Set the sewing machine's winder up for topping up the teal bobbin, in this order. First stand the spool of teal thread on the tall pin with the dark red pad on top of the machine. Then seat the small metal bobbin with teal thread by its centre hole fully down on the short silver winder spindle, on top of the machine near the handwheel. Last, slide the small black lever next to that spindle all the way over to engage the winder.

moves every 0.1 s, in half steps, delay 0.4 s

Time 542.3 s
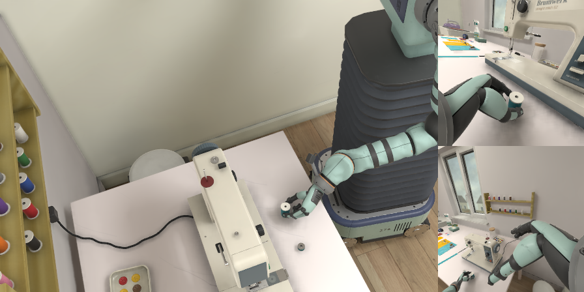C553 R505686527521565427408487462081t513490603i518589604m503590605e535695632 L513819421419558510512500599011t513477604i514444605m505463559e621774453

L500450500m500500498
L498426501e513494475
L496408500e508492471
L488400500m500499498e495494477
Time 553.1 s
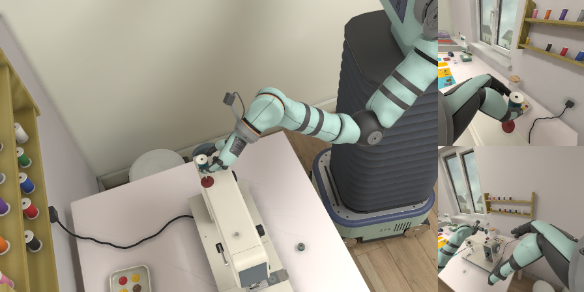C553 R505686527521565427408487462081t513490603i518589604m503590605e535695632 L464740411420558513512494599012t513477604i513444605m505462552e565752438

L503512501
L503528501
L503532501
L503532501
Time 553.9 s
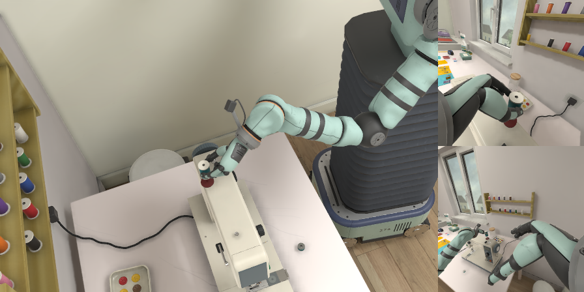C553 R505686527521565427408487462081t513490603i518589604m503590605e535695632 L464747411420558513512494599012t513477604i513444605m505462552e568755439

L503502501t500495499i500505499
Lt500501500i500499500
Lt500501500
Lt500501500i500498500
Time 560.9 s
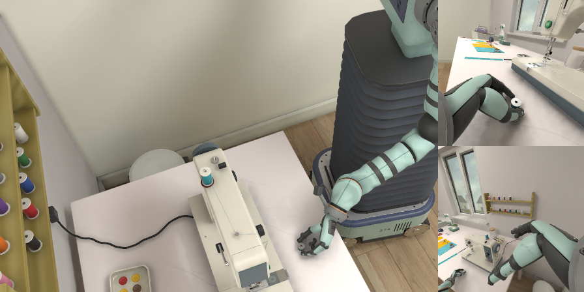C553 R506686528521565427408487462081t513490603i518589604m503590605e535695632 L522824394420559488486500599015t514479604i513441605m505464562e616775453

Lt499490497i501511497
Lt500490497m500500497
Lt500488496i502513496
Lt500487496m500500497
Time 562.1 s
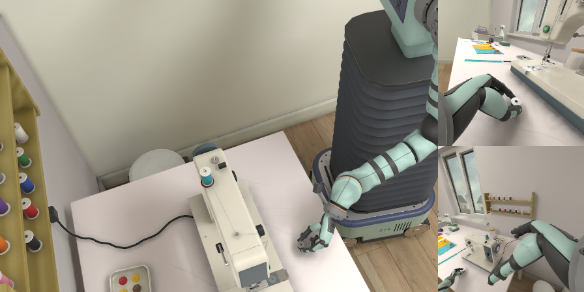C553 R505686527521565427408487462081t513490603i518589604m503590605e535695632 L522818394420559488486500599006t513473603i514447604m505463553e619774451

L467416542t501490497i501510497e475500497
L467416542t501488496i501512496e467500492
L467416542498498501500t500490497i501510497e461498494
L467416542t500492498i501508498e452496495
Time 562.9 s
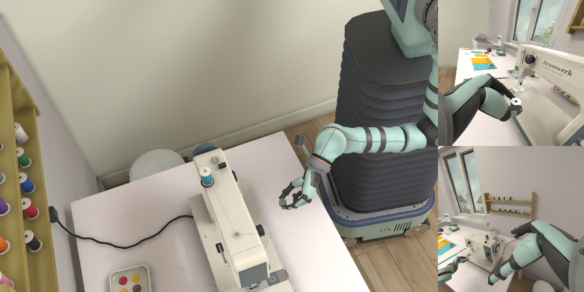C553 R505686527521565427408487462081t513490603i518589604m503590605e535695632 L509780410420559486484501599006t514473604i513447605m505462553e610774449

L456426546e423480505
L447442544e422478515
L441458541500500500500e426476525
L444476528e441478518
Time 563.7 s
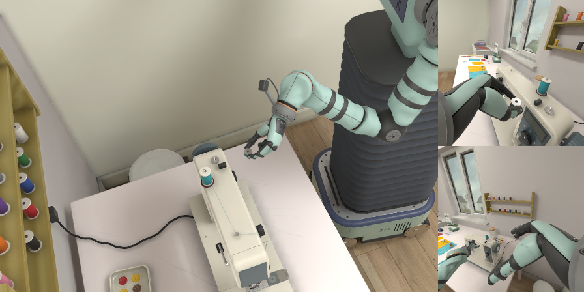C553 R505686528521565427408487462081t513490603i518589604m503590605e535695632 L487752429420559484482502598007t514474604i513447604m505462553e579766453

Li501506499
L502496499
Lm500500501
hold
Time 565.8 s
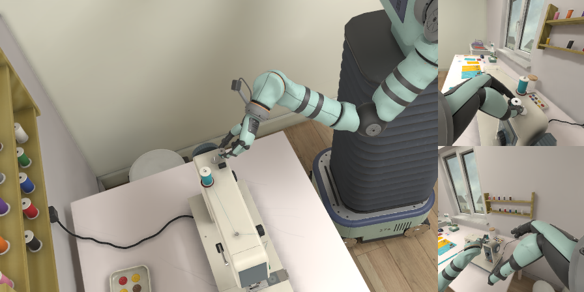C553 R505686528521565427408487462081t513490603i518589604m503590605e535695632 L472753428420559484482502598007t514474604i513446605m506463554e569760452

Lm500500501
Li501505499
hold
hold
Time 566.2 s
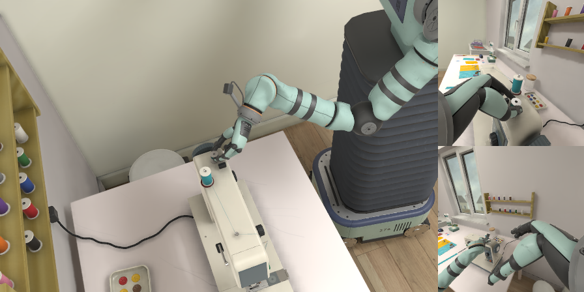C553 R505686528521565427408487462081t513490603i518589604m503590605e535695632 L469754428421559484482502598007t513475604i513447605m506463553e568759452

hold
hold
hold
hold
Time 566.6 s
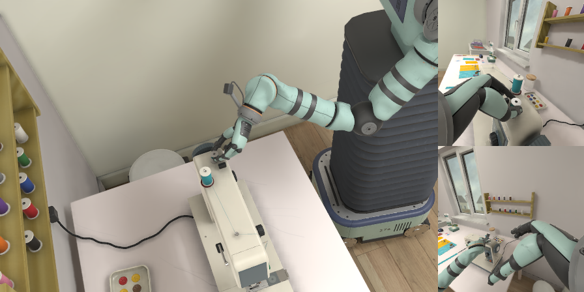C553 R505686528521565427408487462081t513490603i518589604m503590605e535695632 L469754428421559484482502598007t513474604i513447605m506463554e568759452

hold
L500498500
hold
L500498500
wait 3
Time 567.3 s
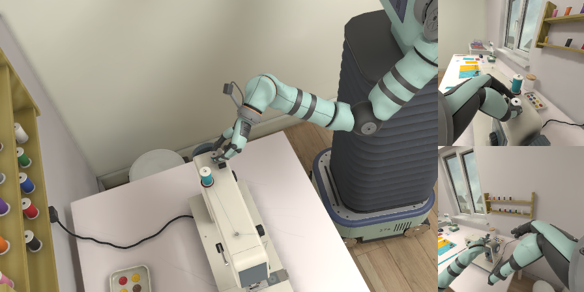C553 R505686528521565427408487462081t513490603i518589604m503590605e535695632 L469754428421559484482502598007t513474604i513447605m506463554e568759452

hold
L503498498
hold
L504496500t501495499
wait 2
L502500499
L502502499
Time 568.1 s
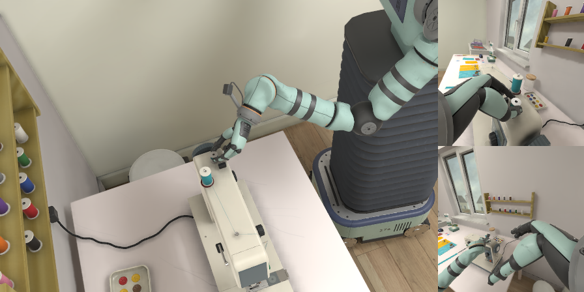C553 R505686528521565427408487462081t513490603i518589604m503590605e535695632 L469755428421559484482502598007t513474604i513447605m506463554e568759452

L502502499
L502502499
L502502499
hold
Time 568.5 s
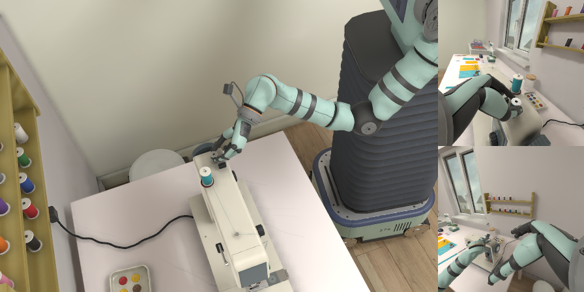C553 R505686528521565427408487462081t513490603i518589604m503590605e535695632 L469755428421559484482502598007t514474604i513447605m506463554e568759452

Lt500493499i501508498
Lt500491498i501509497m500500499
Lt500490497i501511496
Lt500488496i502512496
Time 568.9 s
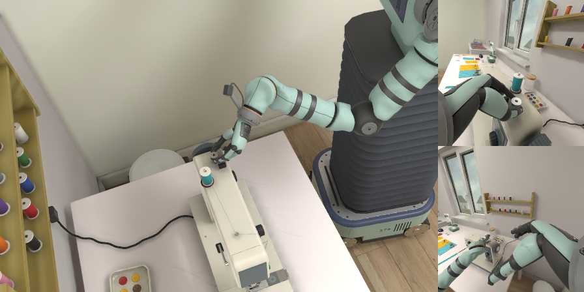C553 R506686528521565427408487462081t513490603i518589604m503590605e535695632 L469756428420559484482502598007t515474604i513447605m506463554e568759452

Lt500486496i502513496
Li502514495
hold
hold
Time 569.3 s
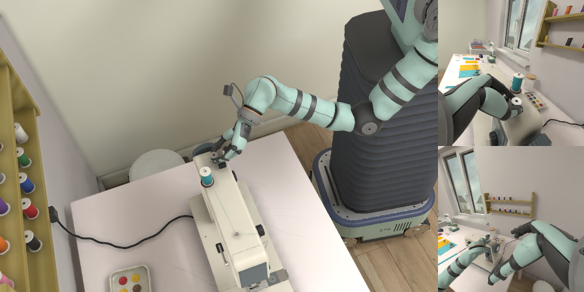C553 R505686528521565427408487462081t513490603i518589604m503590605e535695632 L469756428420559484482502598007t515474604i513448605m506463553e568759452

L502502499e500498493
L502504499
L502506499
L502506499
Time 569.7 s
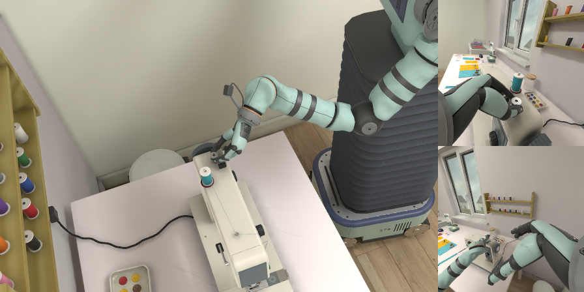C553 R506686528521565427408487462081t513490603i518589604m503590605e535695632 L469756428420559484482502598006t515474604i513448605m506463553e568759452

Lt498486495
L500504500
hold
hold
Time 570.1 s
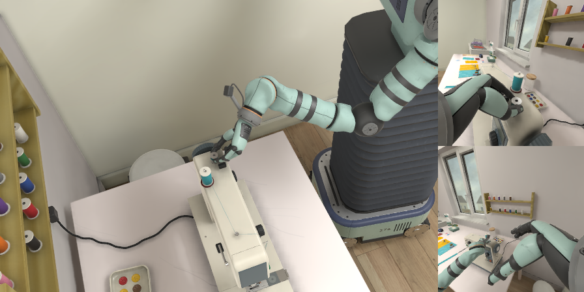C553 R506686528521565427408487462081t513490603i518589604m503590605e535695632 L469756428420558484482502598006t516474604i513448604m506463553e569759451

L500500500
L497498499
L499496498
L500496500t498490497i502511497
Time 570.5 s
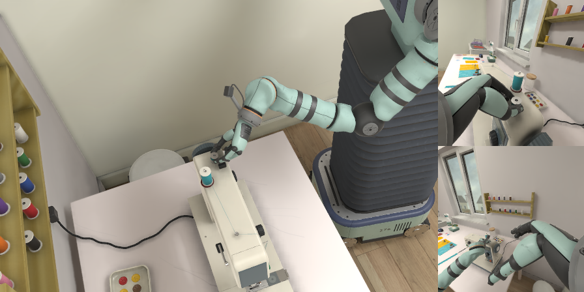C553 R506686528521565427408487462081t513490603i518589604m503590605e535695632 L469757428420558484482502598006t516474604i513448604m506463553e569759451

L500496500t500496499i500504499
L502496499t502500500i500499500
Lt502501500
Lt501502500i500499500
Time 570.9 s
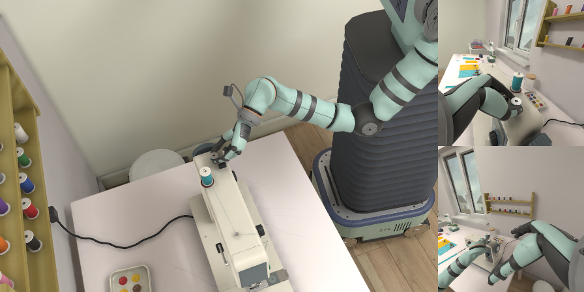C553 R505686528521565427408487462081t513490603i518589604m503590605e535695632 L469756428421559484482502598006t514474604i513448605m506463553e568759451

Lt501502500i500498500
Lt500503500i500497500
hold
Lt499503500i500498500m500501505
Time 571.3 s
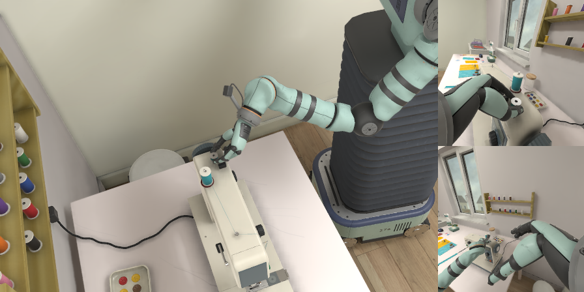C553 R505686528521565427408487462081t513490603i518589604m503590605e535695632 L469756428421559484482502598009t515476604i513446605m506463553e568759451

Lt498502500
Li500498500m500500505
Lm500500505
Lt499501500m500500505
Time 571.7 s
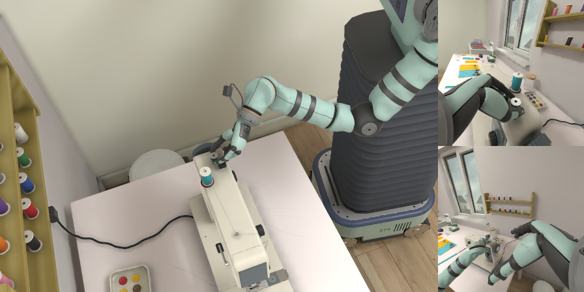C553 R505686528521565427408487462081t513490603i518589604m503590605e535695632 L469756428421559484482502598013t515479604i513443605m506463554e568759451

Lm500500503
hold
hold
hold
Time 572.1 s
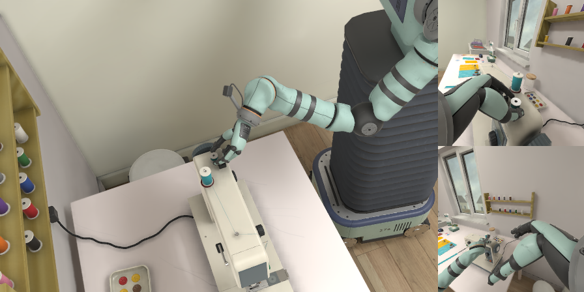C553 R505686528521565427408487462081t513490603i518589604m503590605e535695632 L469756428421559484482502598015t513480604i513441605m506464561e568759451

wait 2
L502490499
L502482499500498500500
L503478501500490500500
L503480501500482500500t500498500i500501500
L501486502500480500500t500496500i500504500
L501494502500482500500t500496500
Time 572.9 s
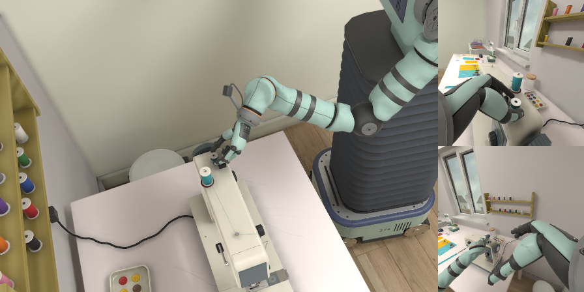C553 R505686528521565427408487462081t513490603i518589604m503590605e535695632 L469755428421559484482502598016t513480604i513441605m506464562e567759452

L503498501498490501500t500496500i500504500
L503500498t499496500i500504500
L503502498
L503504498t499497500i500504500
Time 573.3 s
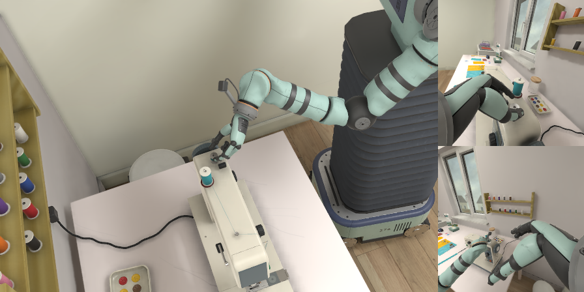C553 R505686528521565427408487462081t513490603i518589604m503590605e535695632 L468752428423559475470502595013t513478604i513443605m506464562e563756457

L502504499t500496500i500504500
L502506499t500496500i500504500
L503508501t500496500i500504500
L502510499t499498499i500502499
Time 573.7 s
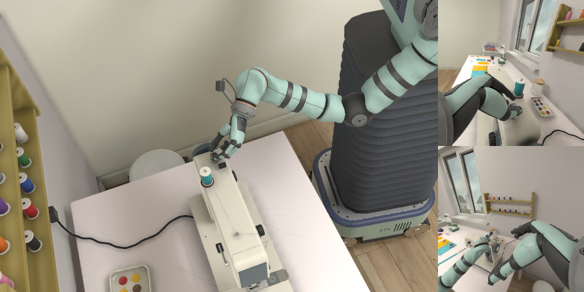C553 R505686528521565427408487462081t513490603i518589604m503590605e535695632 L469753428424558472467503595006t513474604i513447605m506464562e563757458

L501514497t499491497i501509497m500500499
L502516496t499486495i502514495m500500497
L501516497t499485494i503515494e500500493
L501516497m500500497
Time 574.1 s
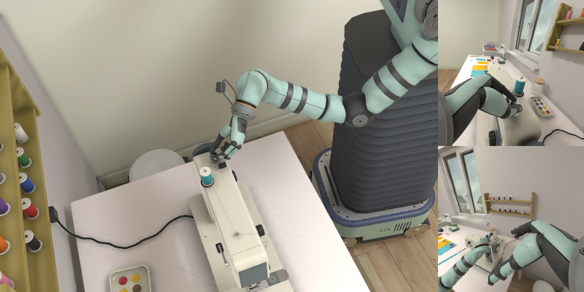C553 R506686528521565427408487462081t513490603i518589604m503590605e535695632 L469754428423558472468503595001t515470605i513451605m506464562e564757458

L501516497502500499500m500500497
L501518497t498485494
Lm500500497
L498514497
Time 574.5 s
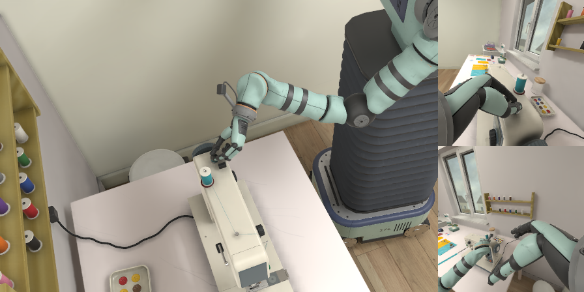C553 R506686528521565427408487462081t513490603i518589604m503590605e535695632 L469756428423558472467503594000t516469604i514452605m506464559e564757457

L498504497
L498492497m500500498
L498482497
L501474497
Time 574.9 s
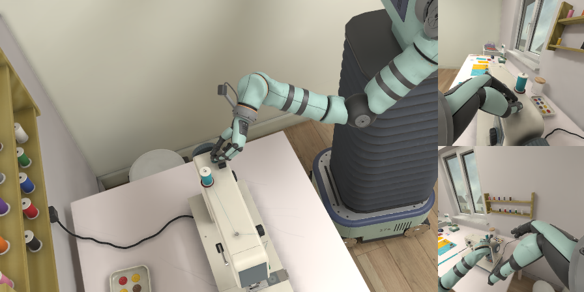C553 R506686528521565427408487462081t513490603i518589604m503590605e535695632 L469757428423557472467503594000t518469604i516452605m506463556e564757457

L505474497m500499499
L506478499t501489496
Lt500503502i498494503m499500509
Lt500501501i498496502
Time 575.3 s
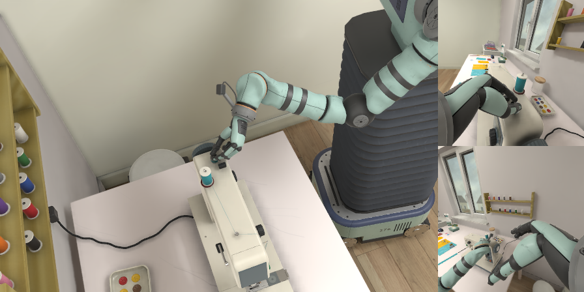C553 R505686527521565427408487462081t513490603i518589604m503590605e535695632 L468755428424559472467502595000t514466603i516458603m506463554e563757457

Lt500503501i498495501
Lt500501501i499499501m500500502
Lm500500501
Li500501500
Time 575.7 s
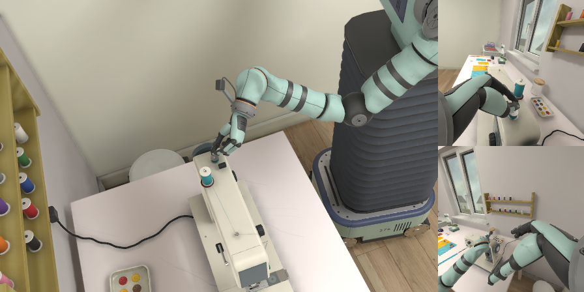C553 R506686528521565427408487462081t513490603i518589604m503590605e535695632 L469751427424558472467502594000t513466604i515455605m505464558e563756458

hold
hold
hold
hold
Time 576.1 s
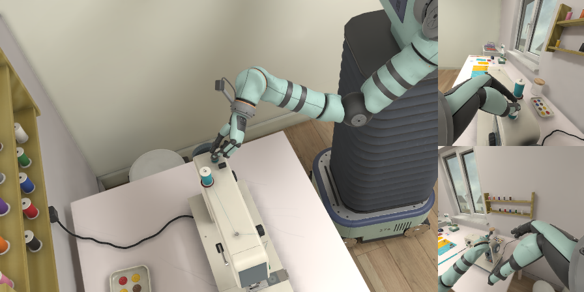C553 R505686528521565427408487462081t513490603i518589604m503590605e535695632 L468752427424558472467502594000t512468605i513453606m505463562e563756458

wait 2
L504496495500508500500
L508498490501518497500
L509500485501526494500
L507500481501530494500
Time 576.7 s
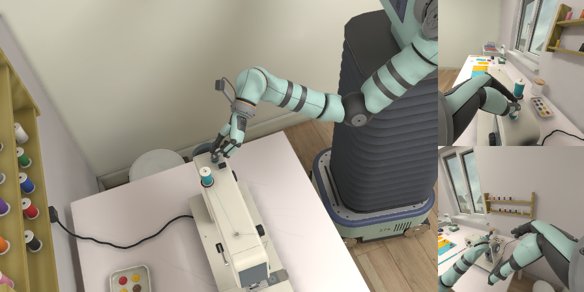C553 R505686528521565427408487462081t513490603i518589604m503590605e535695632 L468752427424558472467502594000t512468605i514454605m505463562e563756458

L509500480500532496500
L509498480500534496500
L509498480501536494500e530498439
L510498482501536494500e529494437
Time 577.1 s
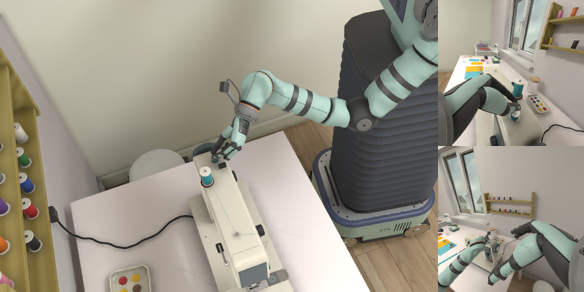C553 R505686528521565427408487462081t513490603i518589604m503590605e535695632 L469752426422561484482503598000t512468605i514454605m505463562e567758451

L510498482501536494500e528490443
L507498481501534494500e525486445
L507500481500534496500
L508500483500536496500
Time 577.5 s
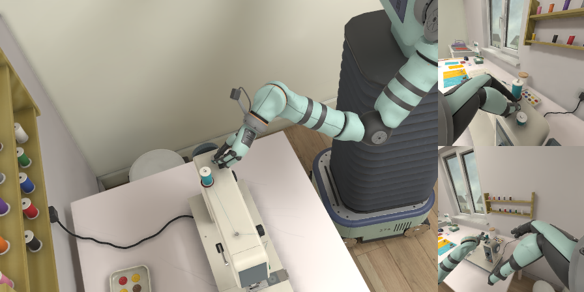C553 R505686528521565427408487462081t513490603i518589604m503590605e535695632 L471752422423564505509503600000t512468605i514454605m505463562e574759438

L507498484501534494500
L505500485501530494500
L505500490501524497500
L505502492501516497500
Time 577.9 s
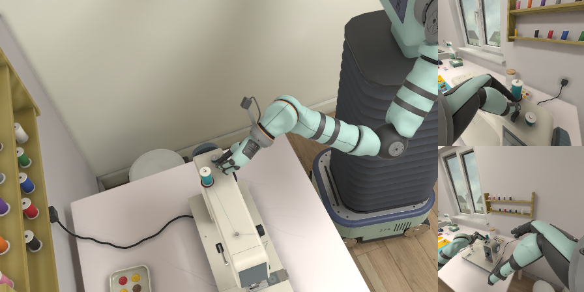C553 R505686527521565427408487462081t513490603i518589604m503590605e535695632 L472753419430567524535502594000t512468605i514454605m505463562e580755426

L504506495
L503512498500502500500
L503514501
L502514503
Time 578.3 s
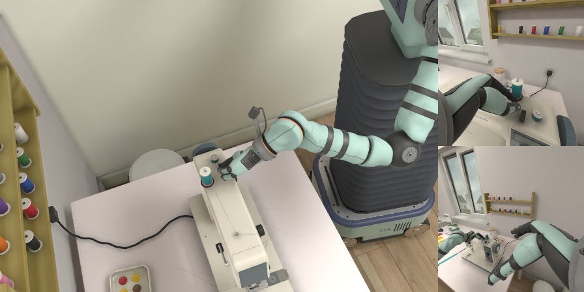C553 R505686527521565427408487462081t513490603i518589604m503590605e535695632 L473754416439569539554500584000t512468605i514454605m505463562e583751419

L500508507
L497500511
L498498513
L498498513
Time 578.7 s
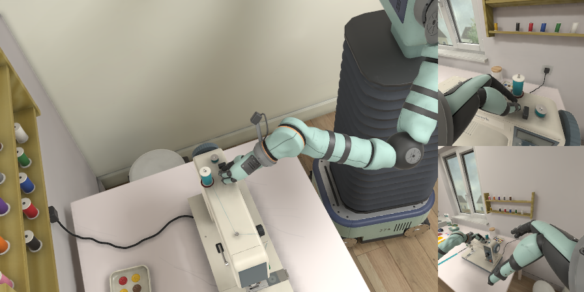C553 R505686527521565427408487462081t513490603i518589604m503590605e535695632 L474757416440569540556500583000t512468605i514454605m505463562e584752420

L497498514t501502500
L495498515
L494498518t503505501
L494498518t504506502
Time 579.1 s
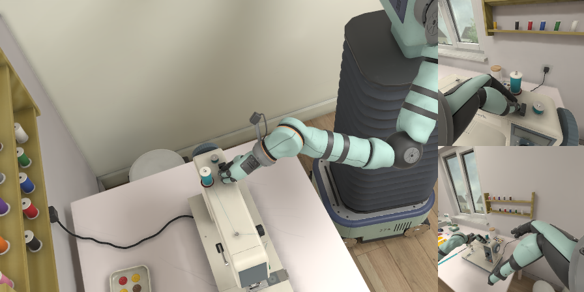C553 R506686527521565427408487462081t513490603i518589604m503590605e535695632 L473758418440569540555500583000t512466604i514454605m505463562e583752421

R500498504 L495498515t505508502
Lt505508503
Lt505509503
Lt506509503
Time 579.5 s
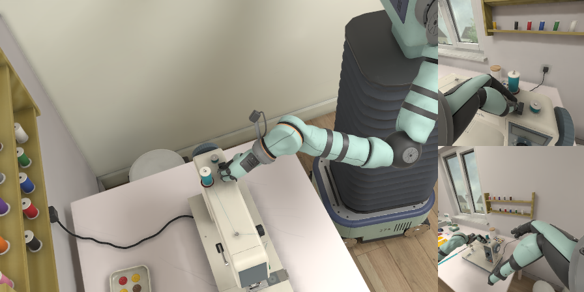C553 R506686527521565427408487462081t513490603i518589604m503590605e535695632 L473758419440569540555500583000t510463603i514453605m505463562e582753422

L499498510t506510503
L497498514t506510503
L496496517t506511503
L495496519t506511503
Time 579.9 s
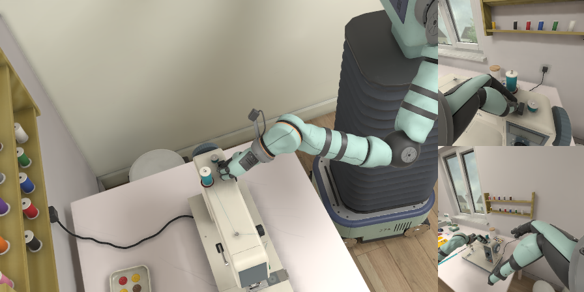C553 R506686527521565427408487462081t513490603i518589604m503590605e535695632 L472758420440570540555500583000t511465603i514453605m505463562e582753422

L494498520t507513503
hold
L494498518t508515504
Lt509516504
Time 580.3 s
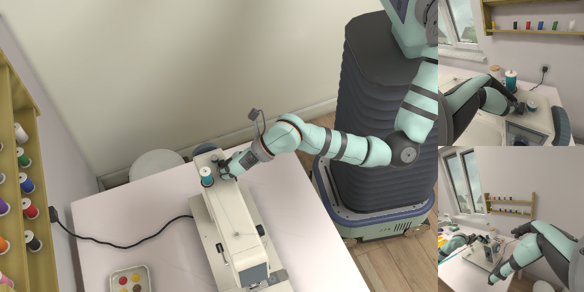C553 R506686526521565427408487462081t513490603i518589604m503590605e535695632 L472758420440570539555500583000t511464603i514453605m505463562e582753422

Lt509517504
L494498518t510518504
L493498523t510519504
L491498527t511520504
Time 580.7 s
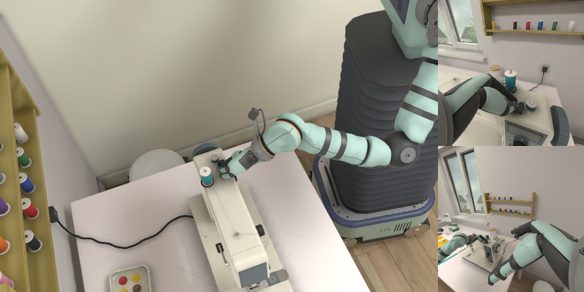C553 R506686526521565427408487462081t513490603i518589604m503590605e535695632 L472758421440570540555500583000t511463603i513453605m505463562e582753423

Lt512521504
Lt512523504
Lt513524504
Lt514525505
L493498523t515530504i500497500
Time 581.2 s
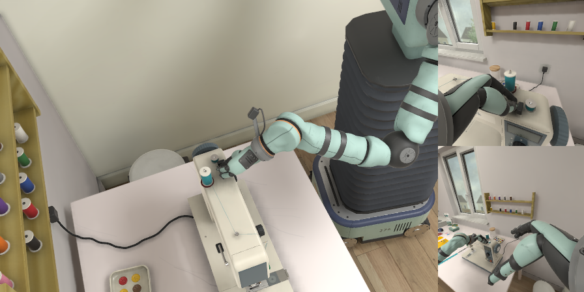C553 R506686526521565427408487462081t513490603i518589604m503590605e535696632 L472758421440570539555500583000t510463602i513453605m505463563e581753423

L497494514502500503500t516533503i500495500
L505488504502496503500t517533503i500497500
L522466505503494505500t517538501i499493500
L542446511504492507500t516542497i499489500e524504490
L564440512505488509500t511539495i499485500
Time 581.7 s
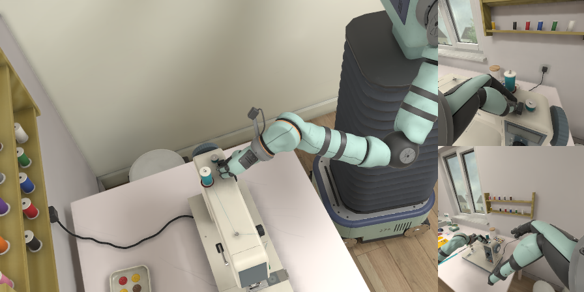C553 R506686526521565427408487462081t513490603i518589604m503590605e535696633 L472758421440570540555500583000t510464603i514452605m505463563e582753423

R507496503 L578440504505488509500t492506498i500483500
R504496495 L580446495505488509500t489490502
R500498493 L571454493504488507500t490486503i500493500
L553464498503492505500t495491501
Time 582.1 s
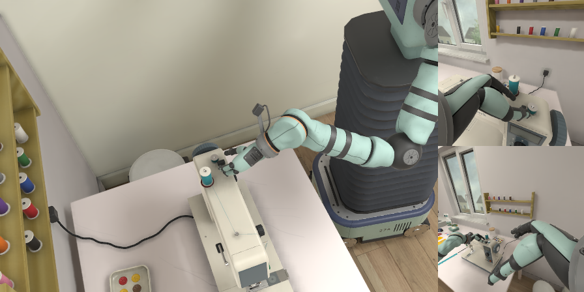C553 R505686528521565427408487462081t513490603i518589604m503590605e535695633 L478750421435566538551500586037t526502604i513442605m505463563e587755421

L534474505502496503500t497495500
L518484506501498502500t498498500
hold
hold
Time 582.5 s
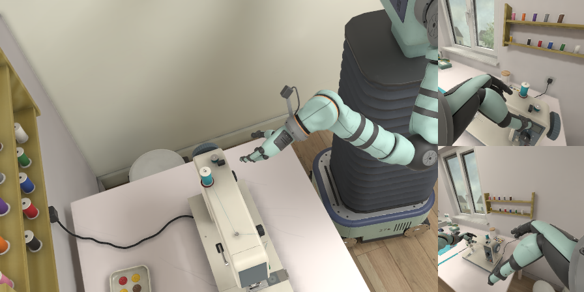C553 R506686527521565427408487462081t513490603i518589604m503590605e535695632 L494740420428561534543500590040t515498605i513428605m505463563e596758421

hold
L502498499
hold
hold
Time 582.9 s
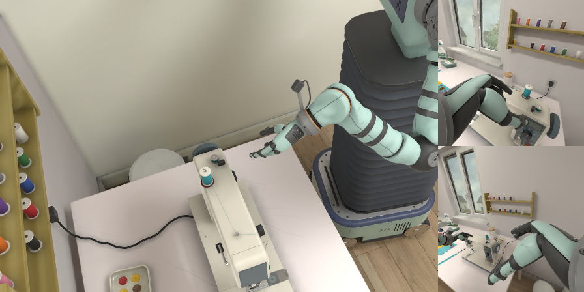C553 R505686528521565427408487462081t513490603i518589604m503590605e535695632 L497737421427560533541500591037t513495605i513427606m505463563e597758421

hold
hold
hold
hold
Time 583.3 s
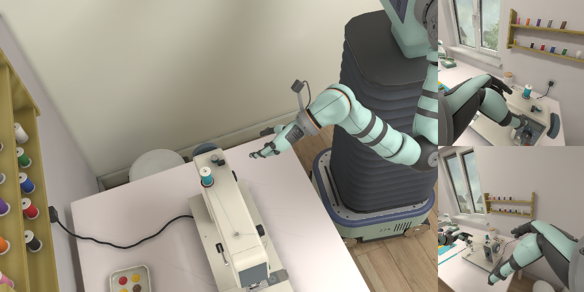C553 R506686527521565427408487462081t513490603i518589604m503590605e535695632 L497737421427560533541500591037t513495605i513427606m505463563e597758421

hold
hold
hold
hold
